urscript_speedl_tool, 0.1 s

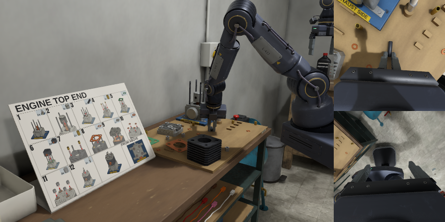R 725 88 1335, 0 100 0, 96 0 29, 110. L 204 420 1199, 4 94 34, 99 0 -12, 11. Base. Camera 1298, 0 27 96, 100 0 0

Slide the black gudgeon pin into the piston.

speedl(in_tool([0.000, 0.000, 0.000, 0.00, 0.00, 0.00]), a=5) # right
rq_move(0) # right
speedl(in_tool([0.030, -0.002, -0.058, 0.00, 0.00, 0.00]), a=5) # left
rq_move(255) # left
set_base([0.000, 0.000, 0.00])
